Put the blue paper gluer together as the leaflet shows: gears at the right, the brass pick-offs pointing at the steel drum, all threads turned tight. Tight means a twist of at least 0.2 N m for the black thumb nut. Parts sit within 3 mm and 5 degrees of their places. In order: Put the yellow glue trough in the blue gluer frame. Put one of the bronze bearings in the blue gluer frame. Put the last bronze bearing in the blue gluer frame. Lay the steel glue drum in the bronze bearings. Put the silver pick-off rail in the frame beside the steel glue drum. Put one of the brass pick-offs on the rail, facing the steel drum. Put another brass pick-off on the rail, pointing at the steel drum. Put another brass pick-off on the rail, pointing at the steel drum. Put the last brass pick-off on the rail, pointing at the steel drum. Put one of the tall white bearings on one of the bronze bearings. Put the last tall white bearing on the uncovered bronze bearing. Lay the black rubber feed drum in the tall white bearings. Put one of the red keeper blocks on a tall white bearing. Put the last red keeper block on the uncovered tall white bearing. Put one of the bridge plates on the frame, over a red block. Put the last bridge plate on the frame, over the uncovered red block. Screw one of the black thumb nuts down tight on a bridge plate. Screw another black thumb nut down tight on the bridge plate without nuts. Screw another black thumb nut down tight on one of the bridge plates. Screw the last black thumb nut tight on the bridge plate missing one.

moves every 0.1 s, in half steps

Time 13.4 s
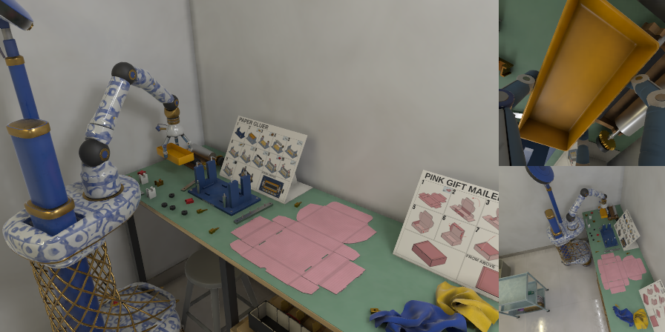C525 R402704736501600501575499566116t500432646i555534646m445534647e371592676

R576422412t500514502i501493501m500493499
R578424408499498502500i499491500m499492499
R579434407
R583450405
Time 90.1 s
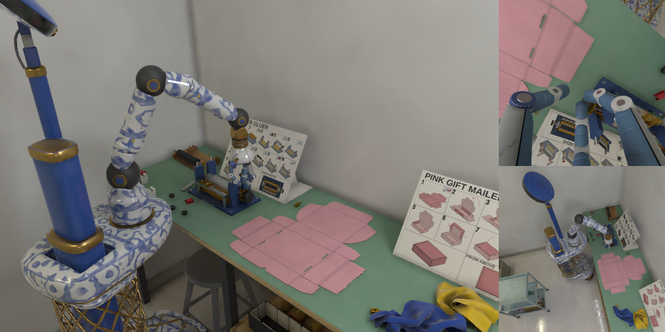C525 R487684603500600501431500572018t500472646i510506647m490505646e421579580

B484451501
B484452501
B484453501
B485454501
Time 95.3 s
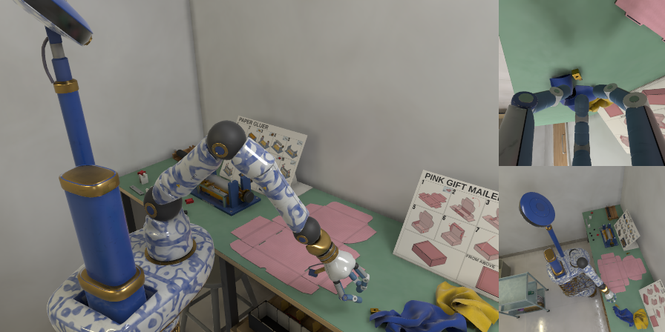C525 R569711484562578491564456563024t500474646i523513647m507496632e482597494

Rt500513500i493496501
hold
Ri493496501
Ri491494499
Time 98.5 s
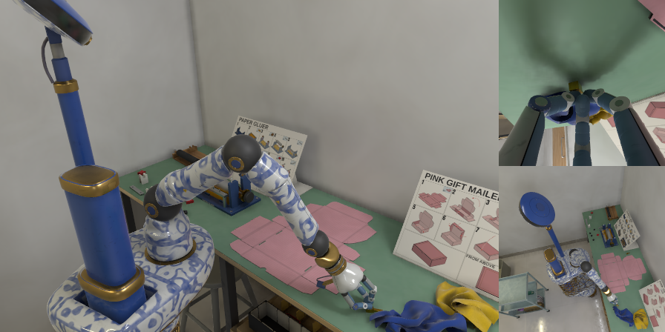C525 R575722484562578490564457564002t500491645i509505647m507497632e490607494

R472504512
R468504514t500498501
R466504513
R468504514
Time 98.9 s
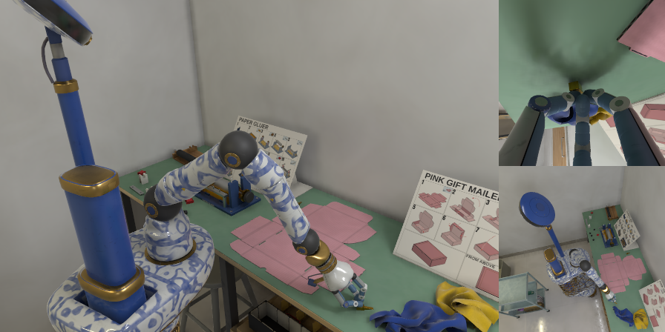C525 R568722487562578491564457564002t500491645i509505647m507497632e488604494

R475504511
R481504509
hold
hold
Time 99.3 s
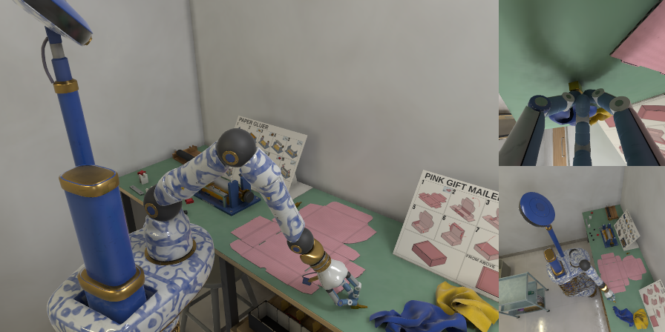C525 R565722489562578491564457564002t500491645i509505647m507497632e487603494

R497504500
hold
Rt500498501
R497500500
R497496500
R493488503500500503500t500499501
R489480502501500508500
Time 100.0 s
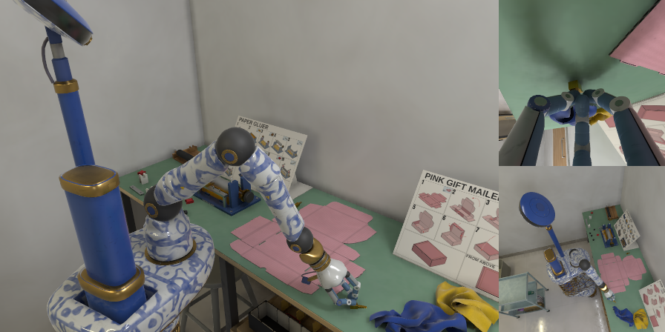C525 R564721489561578491564457564003t500489646i509505647m507496632e486601495

R487482501502500524500
R493490500505500538500
R499496502507500542500
R502498501506500536500
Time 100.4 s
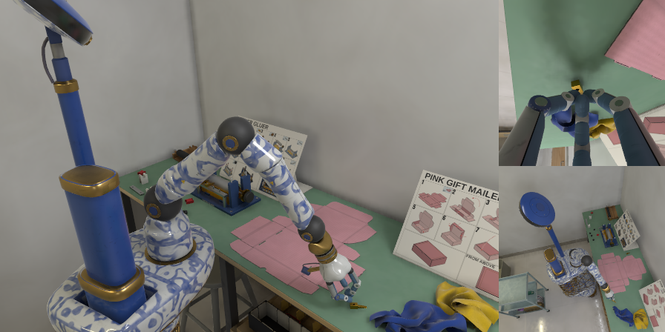C525 R562719489545589493571468563003t500489646i509505647m507496632e488598504

R502500501504500522500
hold
R500500500499500502500
hold
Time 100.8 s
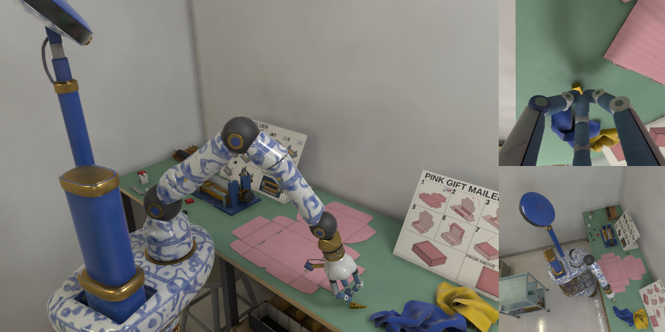C525 R562720489533594495575477562003t500489646i509505647m507496632e490600508

hold
Rt500497500i502501500
hold
Rt500497500
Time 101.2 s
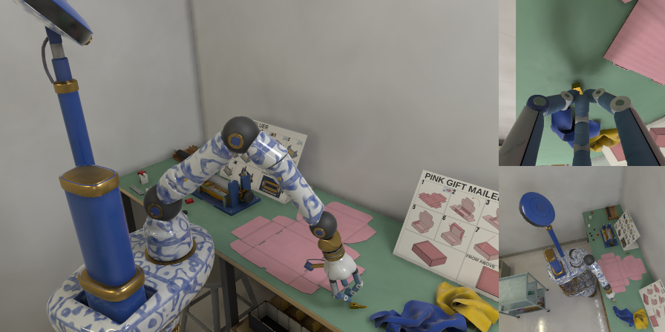C525 R562720489533594495575477562005t500488646i510505647m507496632e490600508

Rt500497500i502501500
Rt500497500i502501500
Rt500497500i502501500
Rt500497500i502501500
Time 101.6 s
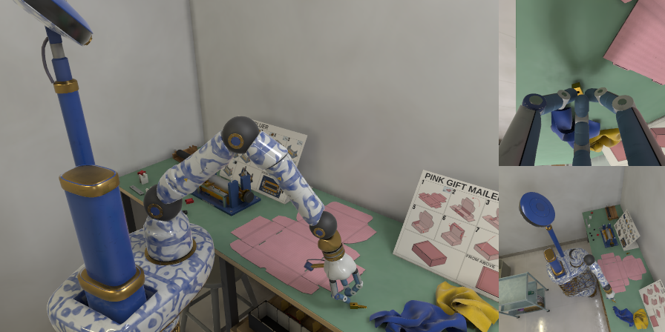C525 R562720489533594495575477562009t500484646i512507647m507496632e490600508

Rt500497500i502501500
Rt500497500i502501500
Rt500496500i502501500
Rt500496500i502501500
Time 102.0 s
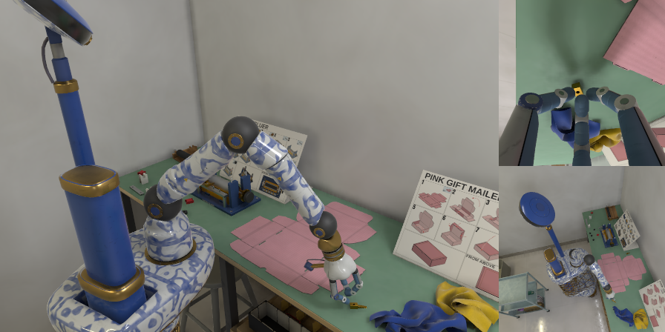C525 R562720489533594495575477562013t500480646i514508647m507496632e490600508

Rt500496500
R500498500499498502500t500495501i508505500
R501496498498490506500i508505500
R504496501495478511500
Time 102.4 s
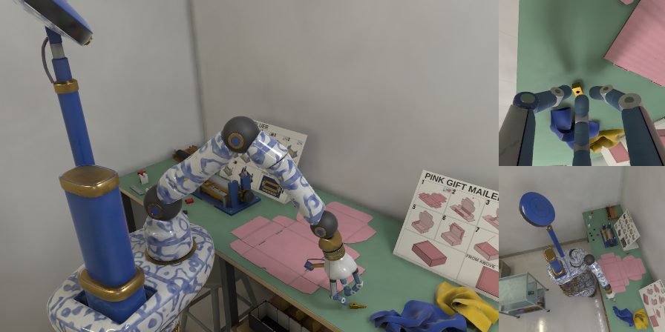C525 R562719489531595495573479565022t500474647i520511647m507496632e490600508

R509496501490454520500t500499500e516516504
R510496503489432529500
R512498504490422535500
R512500501494424533500
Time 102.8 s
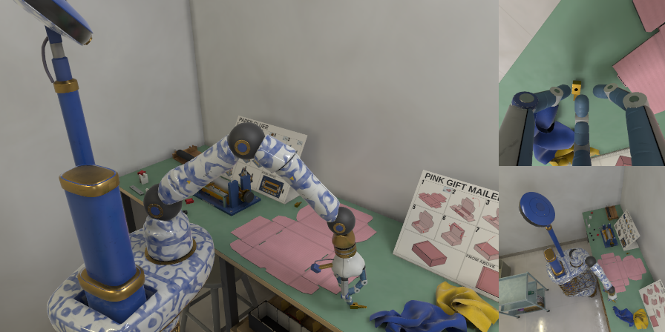C525 R563719490513599498540496591025t500473647i523513647m507496632e494605507

R510500500499438526500
R507500500500458517500
R502500501500480507500
hold
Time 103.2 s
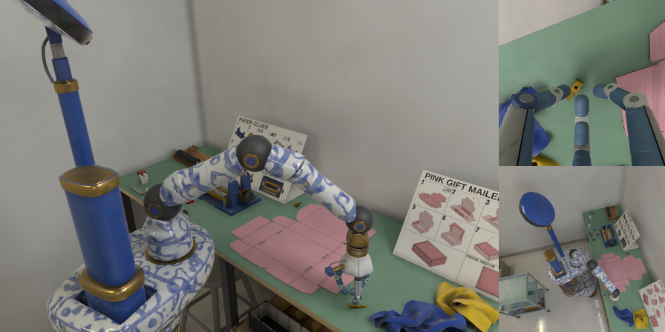C525 R564719490500600500508500600025t500473647i523513647m507496632e498612505

hold
hold
Rt500498500i492495500m495503507
Ri492495501m488507510
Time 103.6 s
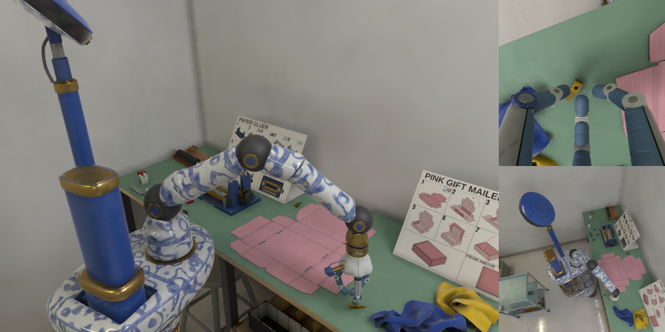C525 R564719490500600500508500600021t500473647i520511647m504497635e498611505

Ri492495501m488507510
Ri492495499m489506508
Rm492504506
Ri496498499m495503504
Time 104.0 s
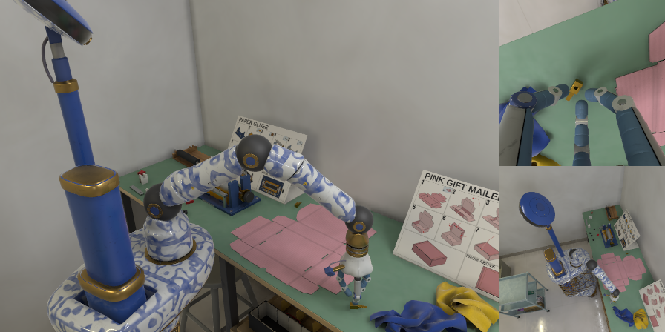C525 R564719490500600500508500600018t500472647i511506647m492505645e498611505

hold
hold
hold
R500512500502498501500
R498522499
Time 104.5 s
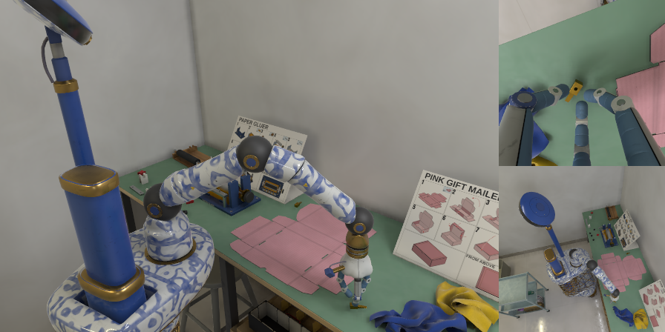C525 R564721490500600500507500600019t500472647i510506647m490506646e498612504

R498526499
R500522500
R500518500
R500512500
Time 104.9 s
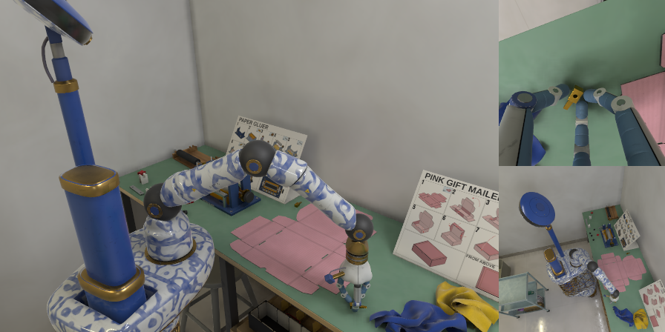C525 R564725490499600500507500600019t500472647i510506647m490506646e500615504

hold
R500500500
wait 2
Rt500505500i495497500m504498500
hold
Rt500505500i495497500m504497500
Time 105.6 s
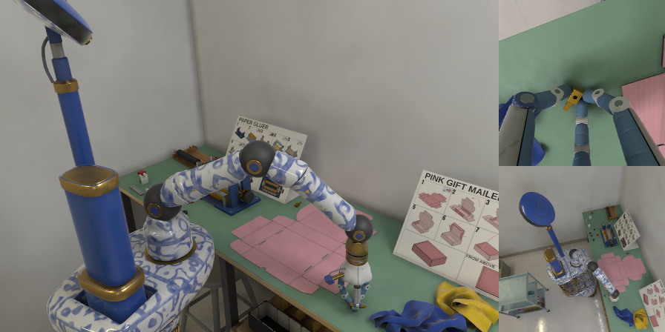C525 R564725490500600500507500600013t500475647i508504647m492505647e500615504

Rt500505500i496498500m504497500
R500500500t500503499i496498497m504498498
Rt500506498i492495495m507496495
Rt500505497
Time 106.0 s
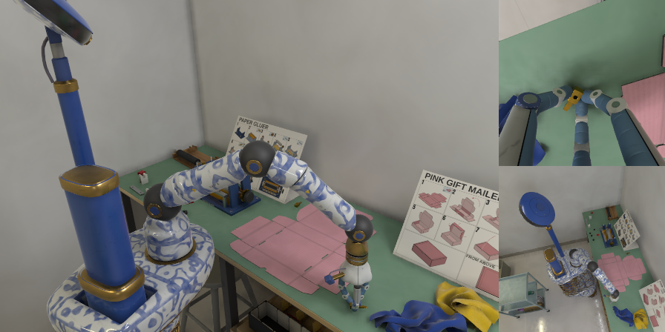C525 R564725489500600500507500600009t500477647i506504647m493504647e500615504

Rt500507497i491495495m508495495
R498494503
R493486510500498500500
R480476528500496500500
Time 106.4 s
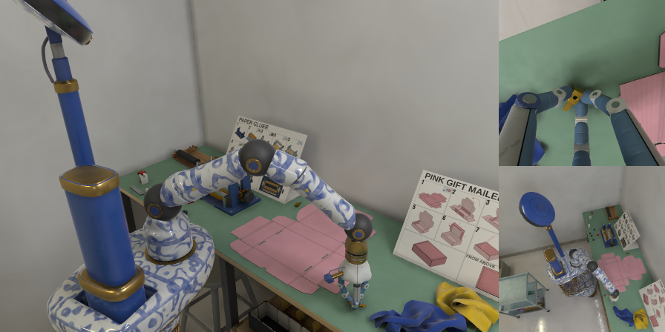C525 R563724490500600500507500600009t500477646i506503647m493503646e499614504

R461466554500492500500
R444462578500488500500
R430464597500486500500
R423468607500484503500
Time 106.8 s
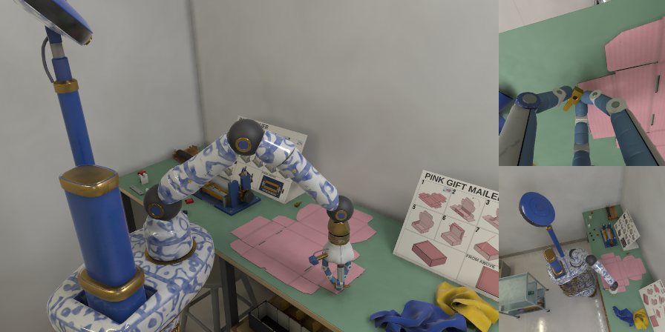C525 R552717506501600500499500600009t500477646i506503647m493503646e492601512

R419468609500482503500
R421468610500484503500
R421468610502484501500
R421470610502484501500
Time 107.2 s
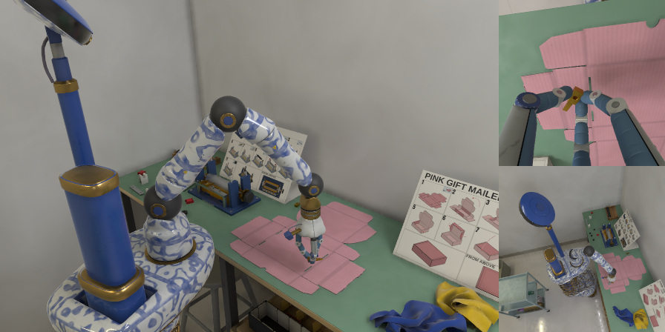C525 R538711527500600500488500599009t500477646i506503647m493503646e480589523

R421468610500482503500
R419468612500482503500
R421468610500484503500
R421468610500484503500
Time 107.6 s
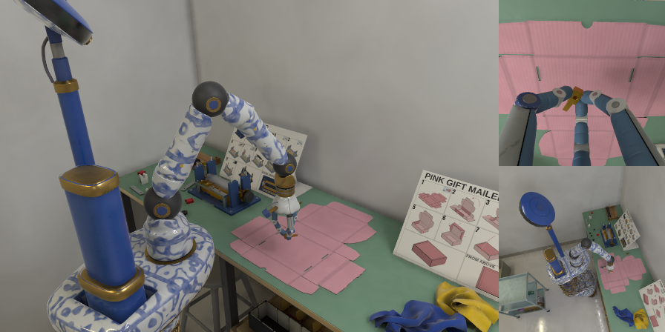C525 R519704553500600500474500597009t500477646i506503647m493503646e468581532

R421470610500484503500
R421470610502484501500
R419468612502482501500
R419468612500482503500
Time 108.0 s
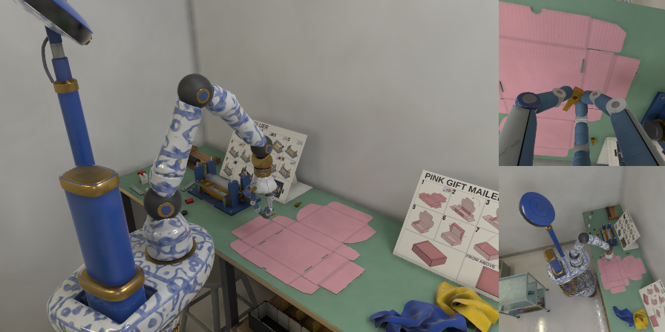C525 R502697577500600500463500593009t500477646i506503647m493503646e458578539

R421470613500484503500
R421470613502484501500
R421468610502484501500
R421470610502484501500
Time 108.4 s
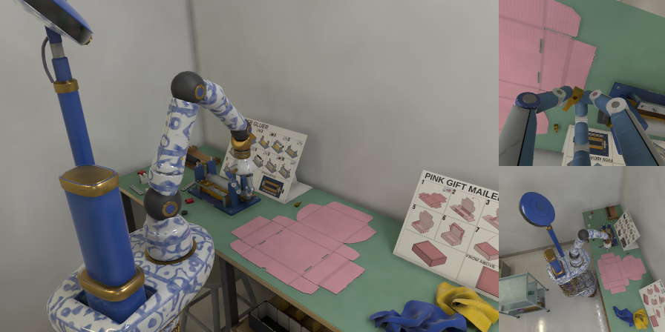C525 R487692598500600500453501588009t500477646i506503647m493503646e454577546

R421472610502482501500
R421476610502482501500
R421482610502484501500
R422498609502484501500
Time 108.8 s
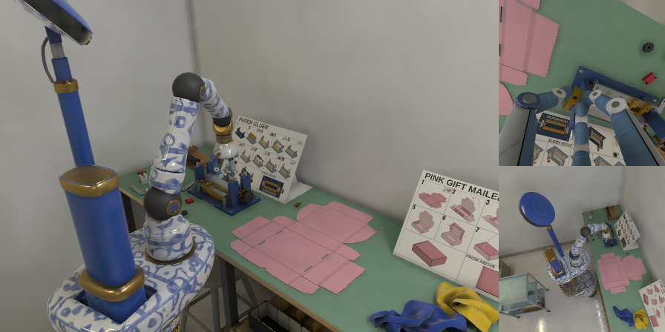C525 R468685625500600499441500581009t500477646i506503647m493503646e453581557

R425520604502484501500
R436544589502486501500
R450568570502490501500
R466572547503494500500
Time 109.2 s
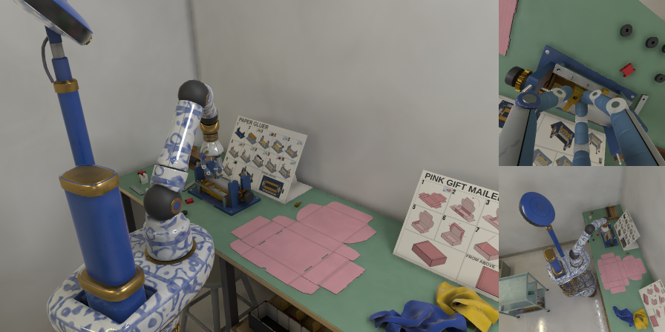C525 R454694644499600499433500574009t500477646i506503647m493503646e453592574

R481556526503496500500
R493534510
R500514503
hold
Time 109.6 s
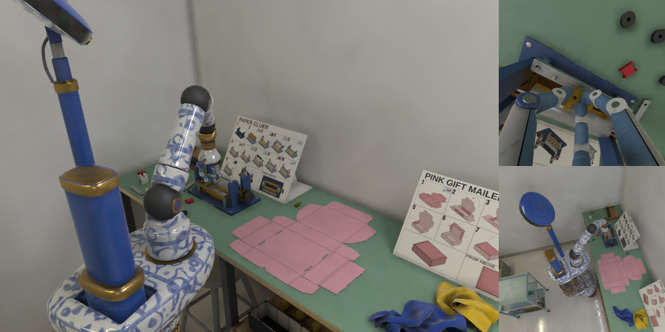C525 R451702648499600500432500573009t500477646i506503647m493503646e453596580

hold
hold
hold
R500500500500498500500
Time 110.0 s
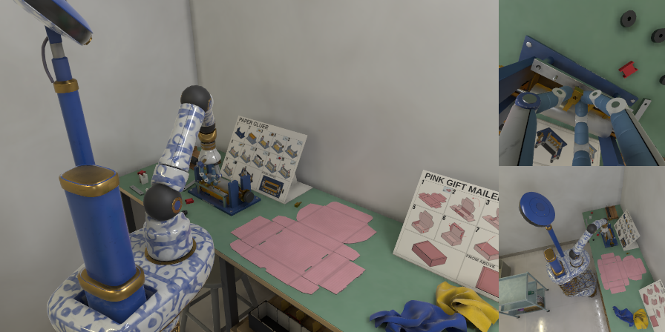C525 R451702648499600500432500573009t500477646i506503647m493503646e453596580

R497502500502496501500
R496506502502496501500
R499508502
R500510500
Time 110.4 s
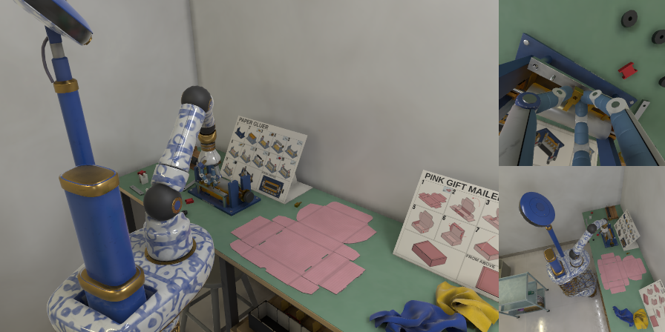C525 R451704649499600501430499572009t500477646i506503647m493503646e454597580

R500510500
R500508500
R500508500
R501510498
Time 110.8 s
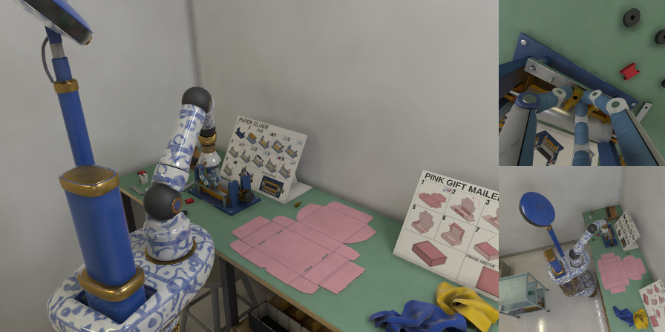C525 R451706649499600501430499572009t500477646i506503647m493503646e454598581

R501510498
R500508500
R498508499
R498508499
